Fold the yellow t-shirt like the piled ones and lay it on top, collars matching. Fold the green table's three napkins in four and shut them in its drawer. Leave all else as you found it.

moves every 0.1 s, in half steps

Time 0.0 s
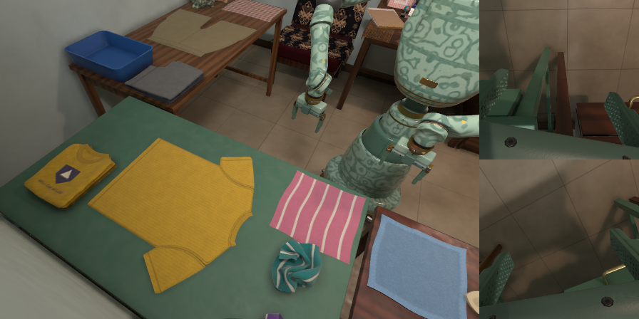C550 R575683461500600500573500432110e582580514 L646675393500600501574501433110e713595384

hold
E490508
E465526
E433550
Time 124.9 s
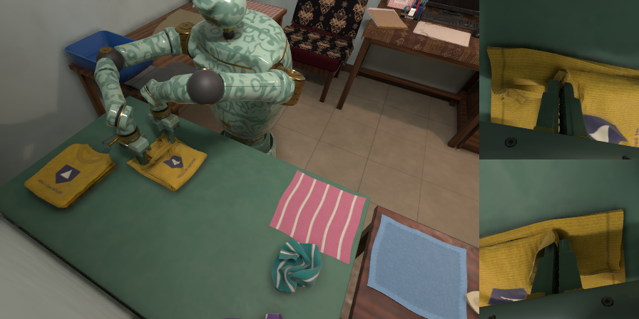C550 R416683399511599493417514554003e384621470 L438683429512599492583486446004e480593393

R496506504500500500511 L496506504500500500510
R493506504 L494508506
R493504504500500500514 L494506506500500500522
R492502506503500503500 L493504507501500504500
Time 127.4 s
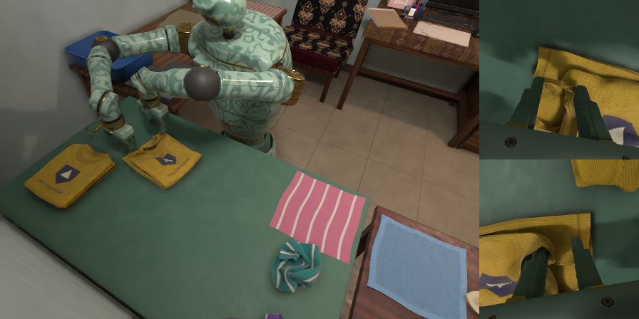C550 R404676408514599492417516554028e378618481 L425675437500600500584500445036e478593396

R506508497478500468500
R504508499478500468500
R503508497478500468500
R503508497478500468500
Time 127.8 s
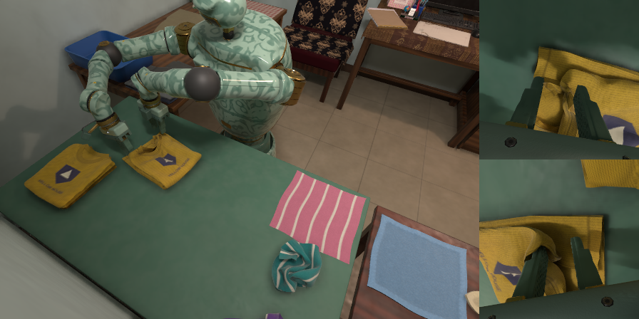C550 R404678407536590477424543549028e375627491 L425675437500600500584500445036e478593396

R501508499480500469500
R503506500483500472500
R501506501484500476500
R500504500486500480500
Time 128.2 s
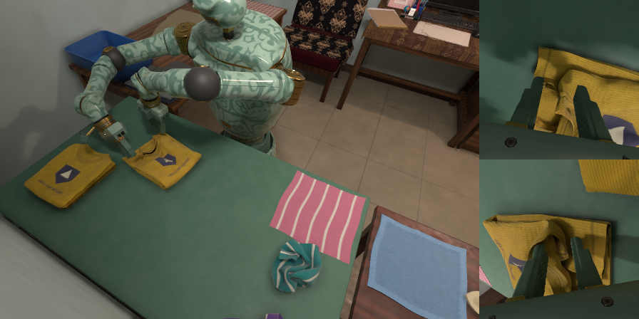C550 R405680407553577466435563542028e375635497 L425675437500600500584500445036e478593396

R494498503493500487500
R489490509
R485484513
R483480514
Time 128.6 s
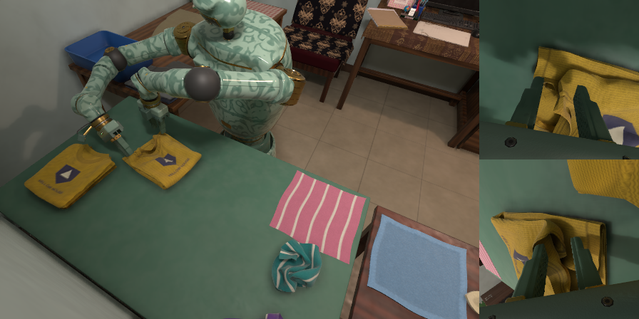C550 R402678408557573463439568540028e374637500 L425675437500600500584500445036e478593396

R479478516
R476478516
R478474514
R480474514
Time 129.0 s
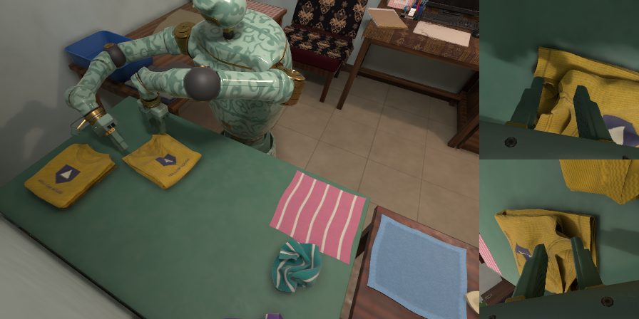C550 R398674411557573463439568540028e373634503 L425675437500600500584500445036e478593396

R487482510
hold
hold
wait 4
R503498497 L504498499 B500500499
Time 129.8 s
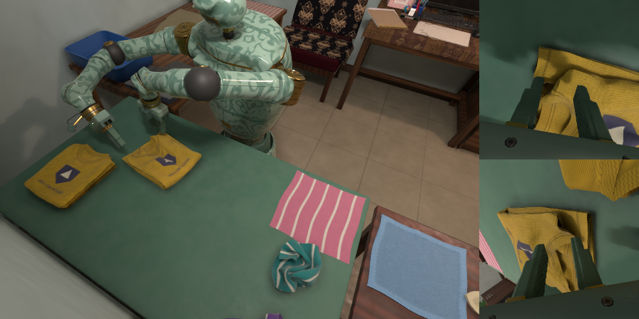C550 R396672412557573463439568540028e373633504 L425675437500600500584500445036e478593396

R507498493 L507498496500498500500 B501500496
R513498487500498500500 L508500491500496500500 B501499492
R518500484500496500500 L513500487500496500500 B502499489
R521500481499494501500 L517500486500494500500 B502499486
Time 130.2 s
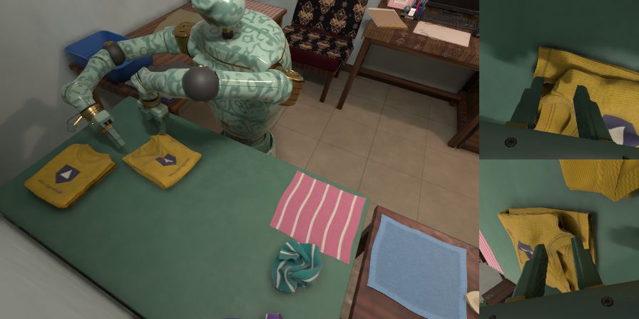C550 R396672412557573463439568540028e373633504 L425675437500600500584500446036e477592395

R526498475499492501500 L522498482500494500500 B503499483
R530498473500492500500 L523498481500494500500 B503499481
R532498470500492500500 L524498479500492500500 B503499480
R533500468500492500500 L525500477500490500500 B503498478
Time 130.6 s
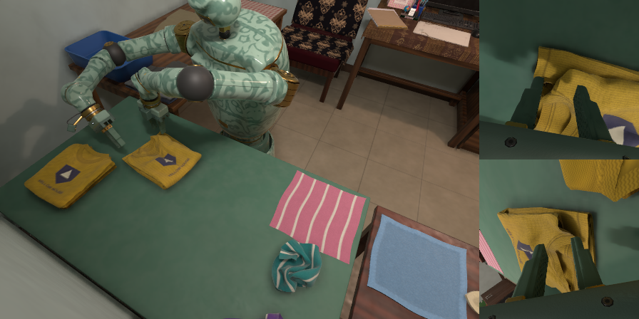C550 R396672412557573463439568540028e374633503 L425675437500600500584500445036e474590393

R536498467500492500500 L528498476500490500500 B503498478
R537498468500492500500 L527498476500490500500 B503498477
R537498466500490500500 L528500474500492500500 B504498477
R535498467500490500500 L527500475500492500500 B504499478
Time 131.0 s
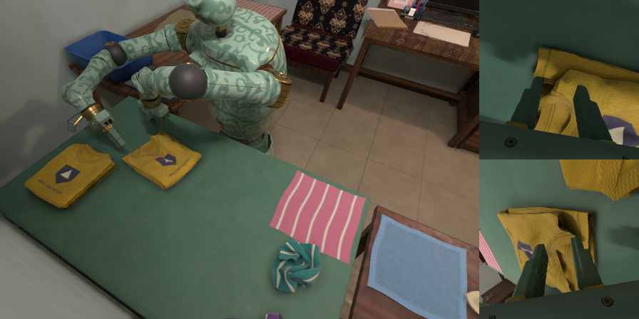C550 R396672412557573463439568540028e374633503 L425675437500600500584500446036e469588390

R533500469500492500500 L524500478500492500500 B503499479
R531500473500494500500 L524498480500492500500 B503499480
R529498476497494501500 L521498483500494500500 B503498482
R522498478497494501500 L518498483501494498500 B502499485
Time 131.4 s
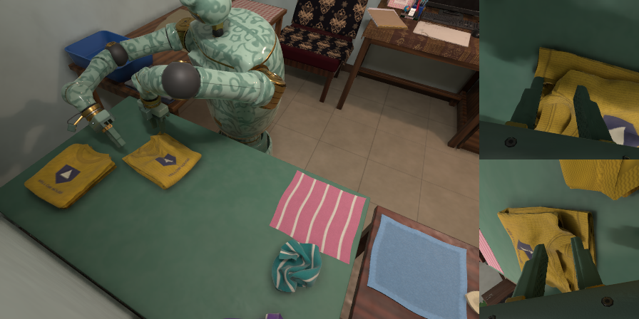C550 R396672412557573463439568540028e375634504 L425675438499600500584501445036e466586388

R518498483500496500500 L516500486499494497500 B502499488
R516496486500496500500 L513498491 B501499491
R510498492 L508498495 B501499494
L504500498500500500500
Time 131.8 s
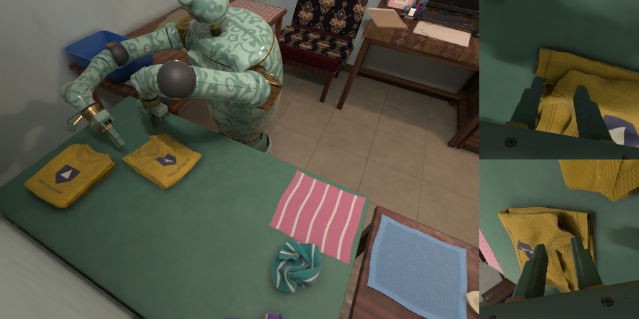C550 R396672413557573463439568540028e376633504 L425675438501600500584499445036e463585388

hold
hold
hold
hold
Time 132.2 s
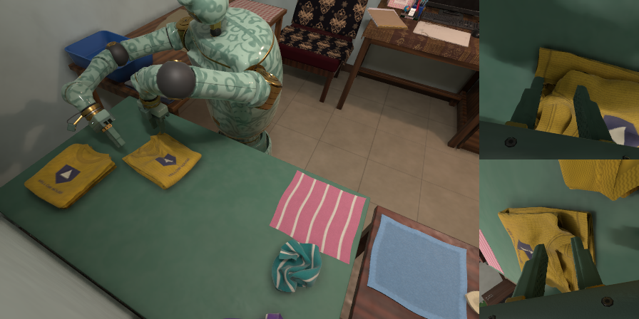C550 R396672413557573462439568540028e376634504 L425675438500600500584500445036e463585388

R507502497507500511504 L501500498498500499503
R511504493514502520509 L501500498498502499506
R514504492518502525500 L502500497499502497500
R513506494517502527504 L501500498498502496503
